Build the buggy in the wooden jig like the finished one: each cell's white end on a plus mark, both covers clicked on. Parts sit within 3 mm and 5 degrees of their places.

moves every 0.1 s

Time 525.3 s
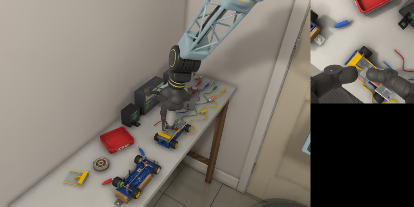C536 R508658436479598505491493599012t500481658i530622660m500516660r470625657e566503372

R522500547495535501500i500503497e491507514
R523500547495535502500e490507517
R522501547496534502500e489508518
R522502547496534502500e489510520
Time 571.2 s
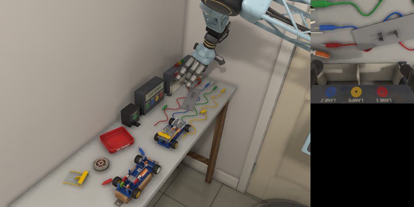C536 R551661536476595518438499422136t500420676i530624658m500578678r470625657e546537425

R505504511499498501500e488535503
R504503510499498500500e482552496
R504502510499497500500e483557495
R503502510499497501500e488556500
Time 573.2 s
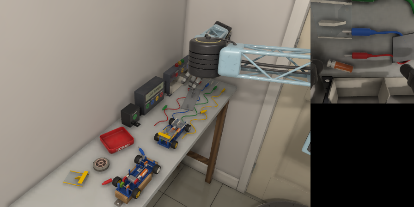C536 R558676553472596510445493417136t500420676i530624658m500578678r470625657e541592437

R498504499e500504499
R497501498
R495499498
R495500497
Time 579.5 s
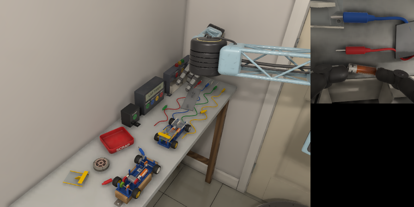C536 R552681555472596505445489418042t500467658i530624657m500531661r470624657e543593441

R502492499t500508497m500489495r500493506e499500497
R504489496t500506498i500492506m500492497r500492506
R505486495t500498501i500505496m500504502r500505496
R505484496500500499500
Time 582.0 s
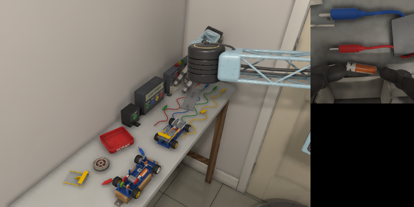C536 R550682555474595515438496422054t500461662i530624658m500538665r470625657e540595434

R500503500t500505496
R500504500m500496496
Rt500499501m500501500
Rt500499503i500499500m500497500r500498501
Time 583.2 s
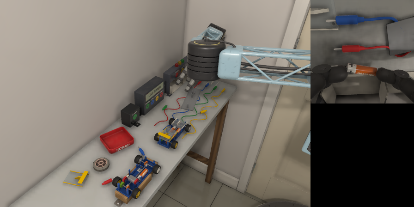C536 R552677553474595515438496422044t500465658i530608671m500532661r470608669e539592432

R504484494499500499500i500500499r500492505
R503485493499500498500t500505498r500492505
R506484485496500493500t500504498m500492496r500493503
R510482474493500488500m500493497e496496485
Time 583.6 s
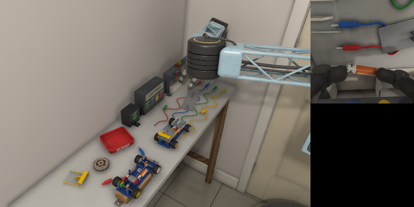C536 R555670548479597513438496422044t500465658i530603674m500532661r470599675e538588429

R515485462491500484500t500505498m500492497r500498501e494500476
R519492454490501483500t500506498m500490497r500498501e494506473
R522500449491501490500m500490496e494504470
R523505449493501498500r500497501e495497472
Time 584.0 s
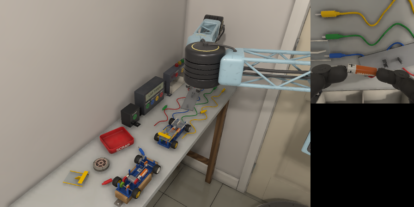C536 R563666530498600501437499422044t500465658i530602674m500532660r470596676e536589417

R523512453493501503500e497496481
R519517461493500505500e499497492
R513520474494500504500e500504498
R507517485
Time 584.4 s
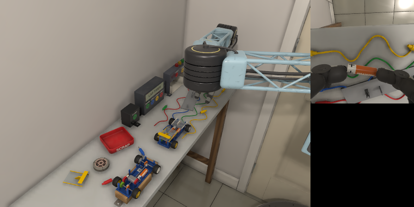C536 R571673513492599492437489423044t500465658i530602674m500532660r470594676e535588411

R503512494
R501507498499500500500
R501503500
hold
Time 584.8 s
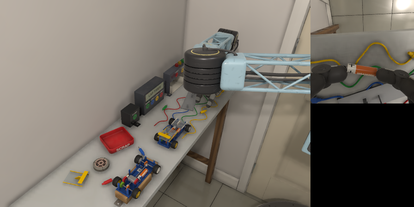C536 R571676511491599491437488423044t500465658i530602674m500532660r470594676e535590411

R500500500
hold
R500501500
R500507501
R500512501
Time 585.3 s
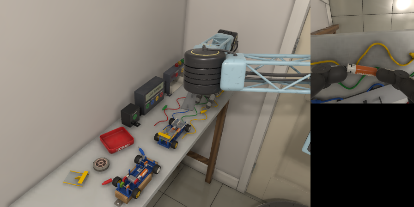C536 R571678511491599491437488423044t500465658i530602674m500532660r470594676e535590412

R500512501
R500509500e501506502
R500507500e501508501
R500504500
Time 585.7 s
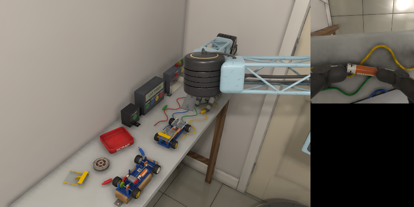C536 R571682512491599491437487423044t500465658i530602674m500532660r470594676e535593412

R500502500
hold
hold
hold
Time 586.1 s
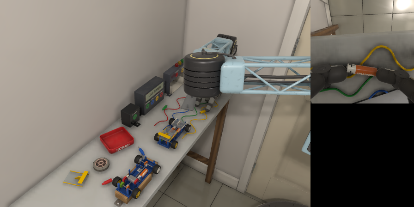C536 R571683512491599491437487423044t500465658i530602674m500532660r470594676e535593412

hold
Rt500503499i500501500m500495498
R500499500t500501500m500499500
Rt500500501m500501500
Rt500499502i500501499
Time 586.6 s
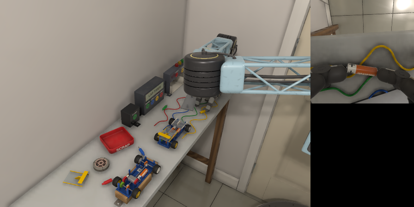C536 R571682512491599491437487423046t500464658i530603673m500534661r470594676e535593412

Rt500499503i500499501m500501500
Rt500498503m500501500r500502499
Rt500500501i500502499m500502501r500506497
R500499500t500499500i500504498
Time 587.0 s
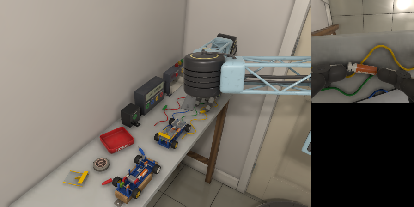C536 R571682512491599491437488423048t500463661i530603674m500535661r470596676e535593412

R501495500r500504498
R501489500i500505497m500501501r500506497
R500483500500504501500t500500499i500508495r500513492
R500478500499511501500t500500499i500514490r500519488e499485500
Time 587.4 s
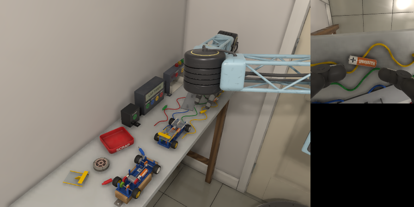C536 R571678512491599491435487425050t500463661i530608670m500536662r470604672e535590412

R500478500499520500500i500509493r500518488e499487497
R500482500499528500500t500499500r500513491
R500487499499532501500i500505496r500507494e499484498
R501489499498533502500i500506495r500504497
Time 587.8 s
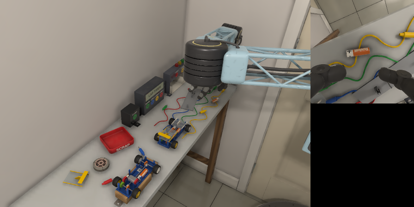C536 R571670511487599494412486455051t500462660i530614666m500536662r470623658e535583411

R500488499498534502500e500484497
R501487500497534502500i500505496e500485498
R501492500497533502500i500505496r500504496e501487500
R501502500497533503500r500503497e501490501
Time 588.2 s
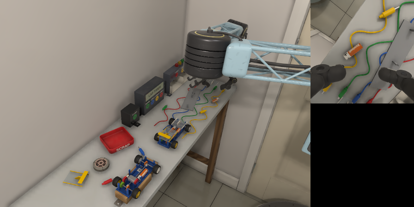C536 R571665511482598498402482498051t500462660i530618663m500536662r470622659e535576410

R500509499496533503500i500505495
R500511499496533503500i500504496r500504496e501495502
R501512499495532504500r500504496e500497501
R501512499496530504500i500503497e501496503
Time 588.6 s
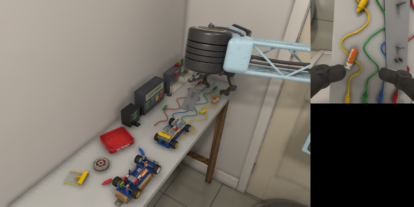C536 R572670511477597502418479553051t500462660i530621661m500536662r470622659e535573411

R500511499496524503500e501496503
R500509500497517502500e500498501
R501509500498511502500i500503497
R501506500500505501500
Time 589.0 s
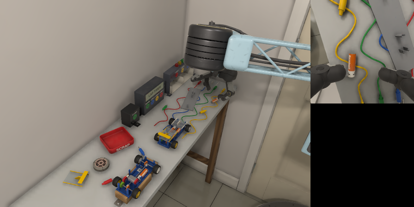C536 R571674511474596504437479575051t500462660i530619662m500536662r470622659e535572412

R501504500i500503497
R500502500500500500500i500503497
Ri500503497
R500500500i500503497
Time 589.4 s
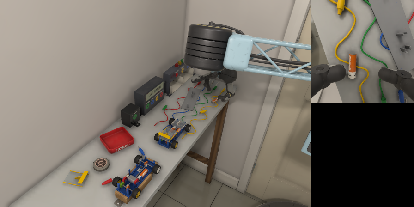C536 R572675511473596505438479575051t500462660i530617664m500536662r470622659e535573412

hold
R501501498t500504498i500509493m500496498r500503498
R503504496t500507498m500493498
R503507494500501500500t500510498m500490498
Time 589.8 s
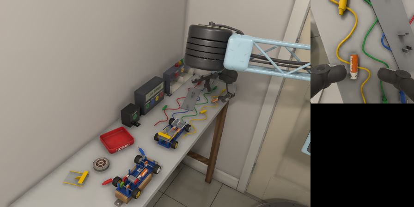C536 R572676510473596505438479575046t500464659i530620661m500533661r470623658e535573412

R503509495t500510499m500489500
R502510496m500489500
R501509498t500506500m500495500e499509499
R501507499t500503500m500495500
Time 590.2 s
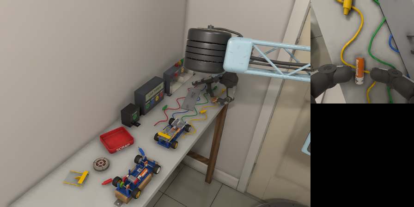C536 R573680509474596505438479576025t500474658i530623658m500522660r470624657e535576411

R500505500
R500504501t500502500
R500502500t500503500
R500501500t500500499i500501499m500497499
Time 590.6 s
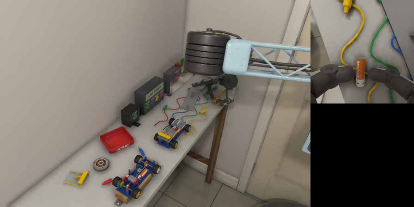C536 R573682509474596505438479576020t500476659i530623658m500519660r470625657e535577412

Rt500504497i500498501m500491496r500495504
Rt500502500i500501499m500500499r500501500
Rt500502500i500503497
Ri500505496m500505502
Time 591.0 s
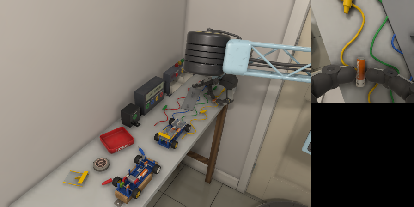C536 R573682509474596505438479576015t500478658i530621661m500516659r470624658e535577412

Rt500502500m500497501r500501499
Rt500505500m500496501
Rt500505500
Rt500505500m500495500
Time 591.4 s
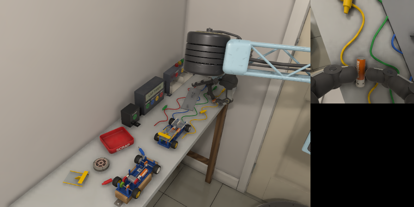C536 R573682509474596505438479576011t500481658i530624657m500515660r470625657e535577412

Rt500504500m500495500
Rt500504500m500495500
Rt500500499i500499500m500498498r500499501
Rt500502498i500497503m500495496r500495504
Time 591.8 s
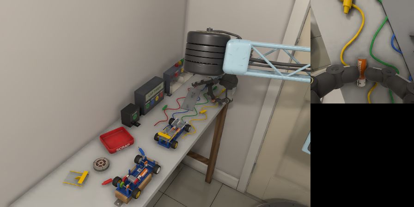C536 R573682509473596505438479576006t500484659i530624657m500513661r470625657e535577412

Rt500503497i500493506m500492494r500493506
Ri500492506r500492506
Rt500505497i500491507m500492496r500492506
Ri500492506r500492506
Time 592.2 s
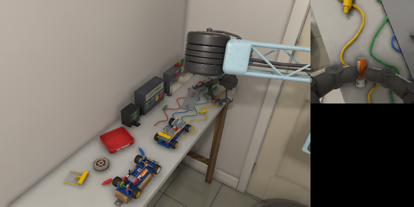C536 R573682509474596505438479576007t500483658i530613667m500512659r470616663e535577412

Ri500496503m500493497r500492505
R500499500r500492505
R500496500r500492505
R501491500r500492505
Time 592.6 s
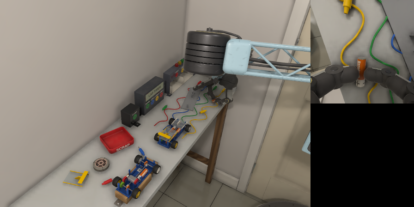C536 R573681509474596505438479576007t500483658i530608670m500512660r470607669e535576412

R499483497501500500500r500492504
R495473493502500500500i500499500r500492504e499485481
R490470486505500500500r500493504e498485463
R484475478510501500500e501480448
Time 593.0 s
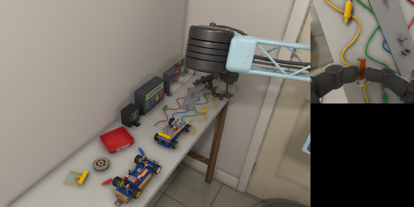C536 R571671506473596509438476575007t500483658i530607671m500512660r470598674e535570403

R480479472513501501500i500496502r500496502e505463438
R478482469512500501500i500494504r500498501e510459441
R478486468508499501500e511474444
R476489468506498502500i500495503e512482447
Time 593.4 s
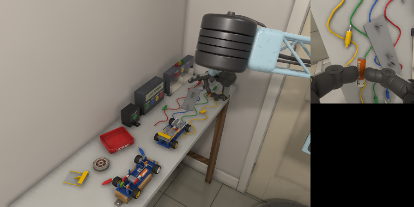C536 R562663493472593524439463570007t500483658i530603673m500512660r470595676e538556378

R472489463503498502500i500499500e516477450
R468489457499497502500
R465490454497496502500i500500499
R464492453497495502500i500497501e522480456
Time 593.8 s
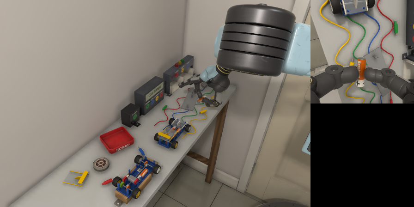C536 R548659475468592524437461567007t500483658i530601674m500512660r470595676e546546357

R463493452497495502500e523483458
R463495452496495502500i500495502e522485461
R463496453496495502500e522487465
R464498453497496503500e523488468
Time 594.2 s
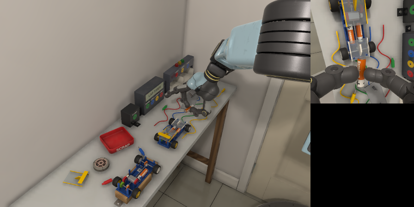C536 R532657454464592517434462565007t500483658i530596676m500512660r470595676e556540340

R464499452497496503500e522489470
R464500452497495502500e521492473
R463501452497495502500e520494476
R463502452497495502500e518495479
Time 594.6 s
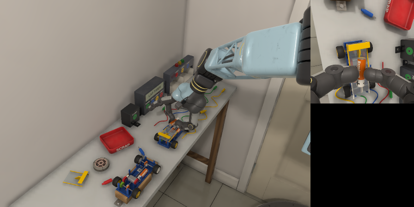C536 R518657435460591512431462562007t500483658i530595676m500512660r470595676e565536327

R464503452496495501500e515497481
R464505453496496501500e513498484
R467506457494496496500e505495497
R471505464491496489500e494493512
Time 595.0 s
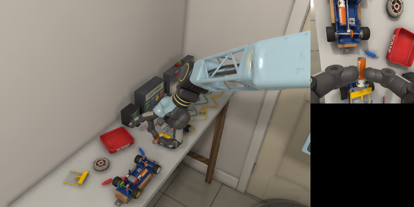C536 R502658414460591504428465560007t500483658i530595676m500512660r470595676e570535322

R473505471489496484500e484497522
R473507472487496481500e477507526
R473509471487496478500e472519527
R478511476490497481500
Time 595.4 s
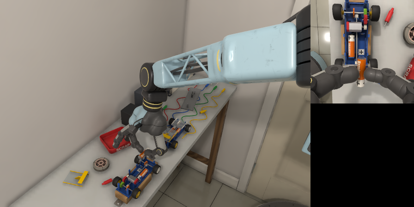C536 R490661400484598487419495558007t500483658i530595676m500512660r470595676e562538331

R484512482494498488500
R491510488496499495500
R496508494
R499505498
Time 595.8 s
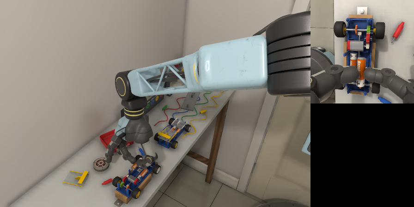C536 R484667392500598479418512556007t500483658i530595676m500512660r470595676e557544336

hold
hold
hold
R500501501
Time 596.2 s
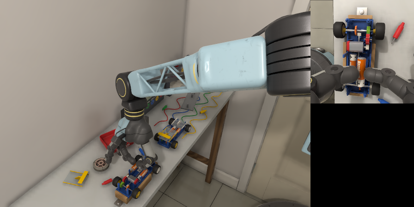C536 R484667392500598478418512556007t500483658i530595676m500512660r470595676e556544336

R499506500502499498500
R499512500504498497500e498518492
R499513499504499497500e499517492
R500511500e498510498
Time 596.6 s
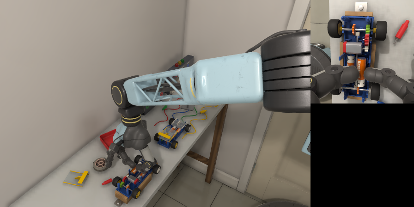C536 R484672392504598483418513555007t500483658i530595676m500512660r470595676e556549334

R500507501e498506500
R500505501t500506496m500493498e499503500
R500503499
R500502499
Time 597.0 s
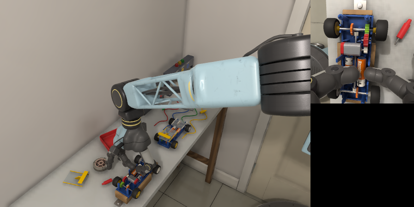C536 R484674392504598483418513555006t500484657i530595676m500513661r470595676e555551334

R500502500
R500503500m500492495
R500503500
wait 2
Rt500502499m500495498
Rt500500501m500499500
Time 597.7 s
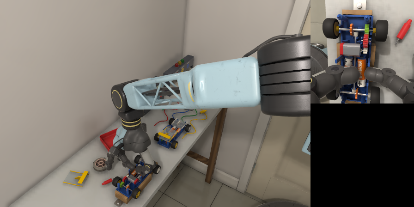C536 R484674392504598483418513555007t500484657i530595676m500513661r470595676e555551334

Rt500499500m500501500
Rt500499500
Rt500498500m500502500
Rm500502500
R500499500t500499500
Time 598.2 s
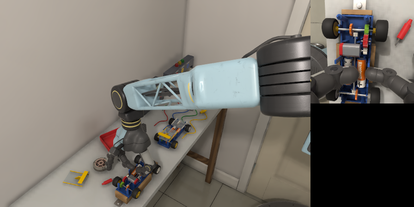C536 R484675392504598483418513555010t500482657i530595676m500515661r470595676e555551334

R500497500i500510495m500502500r500510495
R501494500501500504500t500501500i500519489m500501499r500519490
R503492501501501510500t500501501i500520488m500500499r500523486
R503493501501501510500i500519487r500519487
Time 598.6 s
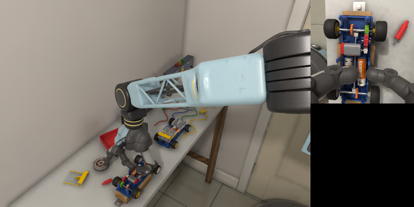C536 R484673392497599483417507556011t500482657i530610668m500516661r470612668e557547332

R502497502501501505500t500500501i500513491r500511491
Ri500508494r500509492
Ri500504496r500505496
R500499500i500502498r500505496
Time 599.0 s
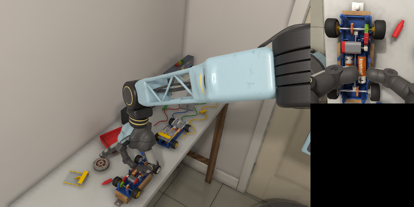C536 R484672392492598484418502557010t500482658i530623659m500516661r470621660e559545331

hold
Rt500501500m500498499
Rt500505500m500494499
hold
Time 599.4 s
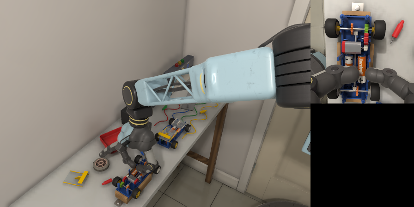C536 R484672392492598484418503557008t500483658i530625657m500514660r470623658e559545331

Rm500495500
Rt500504500m500495500
Rt500504500
Rt500504500m500497500
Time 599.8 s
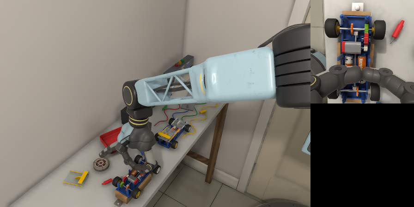C536 R484672392492598484418503557000t500488658i530625657m500509660r470623659e559545331

R501503500t500502499i500499501m500496498r500501499
R501505500i500494505r500498502e499506498
R500507500i500493506r500496503
R500509500t500508495i500493506m500486492
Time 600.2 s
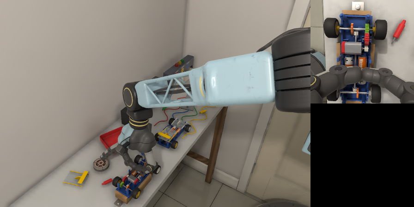C536 R484673392492598484418503557000t500488657i530621660m500508659r470621661e558547331

R500510501t500515491i500492506m500476485r500496503
R500512501t500519488i500492506m500472480r500496503
R499512501i500492506r500496503
R499510502t500518490i500492505r500497502
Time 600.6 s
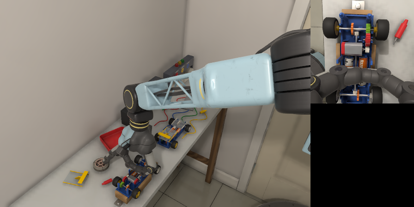C536 R485675392492598485418502557000t500489655i530612667m500505657r470611668e558548331

Ri500492505m500474482r500498501
R499509501i500492505
R499504501i500492504r500501499
R499500501
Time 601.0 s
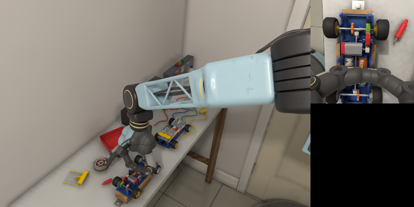C536 R485675392492599485418503557000t500489655i530601674m500505657r470604673e558547331

R499495502i500496502e501499499
R499492502i500495502
R500494500t500517489
Rm500473480r500505497
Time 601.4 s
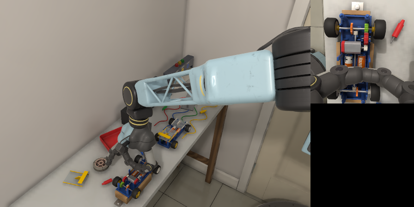C536 R484673392492598484418503557000t500490656i530596676m500506658r470603673e558547331

hold
hold
R500493500t500515491i500502499m500476483r500504497
R501486502500500501500t500505496i500513493m500489492r500509494
